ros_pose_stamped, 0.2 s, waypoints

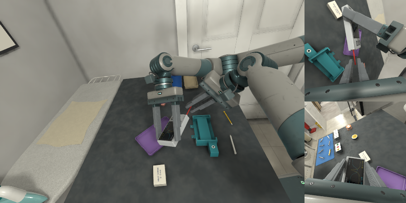R 745 -187 142, 11 68 -73, 76 -53 -38, 70. L 629 -297 154, 56 -39 -73, 60 -41 68, 16. Camera 755 133 563, 4 -78 -62, -98 9 -18
right_pose: {position: {x: 0.7452, y: -0.1866, z: 0.1423}, orientation: {x: -0.852, y: -0.372, z: -0.201, w: 0.309}}
right_gripper: {position: 0.0696}
left_pose: {position: {x: 0.6287, y: -0.2974, z: 0.1536}, orientation: {x: 0.824, y: 0.431, z: 0.170, w: 0.326}}
left_gripper: {position: 0.0161}

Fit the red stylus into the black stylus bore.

right_pose: {position: {x: 0.7449, y: -0.1871, z: 0.1432}, orientation: {x: -0.852, y: -0.372, z: -0.199, w: 0.308}}
right_gripper: {position: 0.0595}
left_pose: {position: {x: 0.6127, y: -0.3214, z: 0.1546}, orientation: {x: 0.807, y: 0.422, z: 0.192, w: 0.366}}
